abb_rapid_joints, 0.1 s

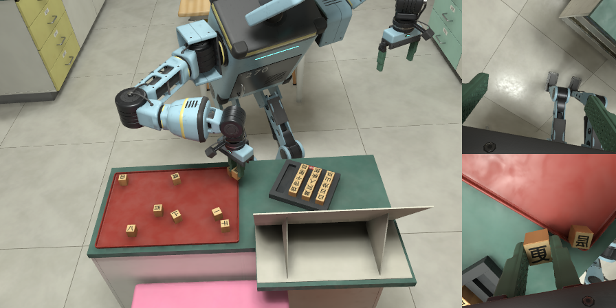R joints 125 62 -94 119 -90 89 126, 451 -291 93, -1 -1 -100, -93 -37 1, 25. L joints 16 129 33 117 128 -82 42, 414 312 281, 0 0 -100, 0 -100 0, 110. Torso joints 314. Base. Camera 1286 -592 1056, -67 23 -71, 40 91 -8
T_ROB_R: MoveAbsJ [125.1,61.8,-93.5,119.3,-89.9,88.9,126.0], vmax, fine, tool0;
T_ROB_R: g_MoveTo 25.0;
T_ROB_L: MoveAbsJ [15.8,129.2,33.4,117.2,127.8,-82.3,42.2], vmax, fine, tool0;
T_ROB_L: g_MoveTo 110.0;
Set_torso [313.9];
Set_base [0.0,0.0,0.0];

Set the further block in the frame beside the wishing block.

T_ROB_R: MoveAbsJ [125.5,50.4,-93.6,111.3,-88.9,88.2,120.6], vmax, fine, tool0;
T_ROB_R: g_MoveTo 0.0;
T_ROB_L: MoveAbsJ [16.1,129.1,33.5,117.1,128.0,-82.6,42.1], vmax, fine, tool0;
Set_torso [311.9];
Set_base [0.0,-0.2,0.0];
